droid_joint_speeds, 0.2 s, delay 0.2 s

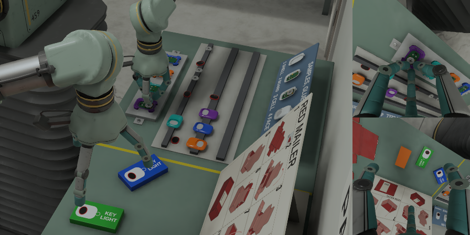R joints 114 63 -99 96 -123 127 78, 464 -411 220, 0 0 -100, 0 100 0, 142, tips 0 -82 147, 71 41 147, -71 41 147. L joints 99 13 -112 117 -114 81 -121, 377 11 33, 0 0 -100, -94 35 0, 9, tips 0 13 146, 11 -6 146, -10 -6 146. Torso joints 293. Camera 821 -1009 946, -26 70 -66, 93 36 2

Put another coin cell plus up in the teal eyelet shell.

[0.00, 0.01, 0.00, 0.00, 0.00, 0.00, 0.00, 0.00, 0.000, 0.000, 0.000, 0.000, 0.000, 0.000, 0.000, 0.000, 0.000, 0.08, 0.60, -0.14, -0.03, 0.03, -0.01, -0.03, 0.90, 0.000, 0.000, 0.000, 0.000, 0.000, 0.000, -0.005, -0.005, 0.001, 0.000]
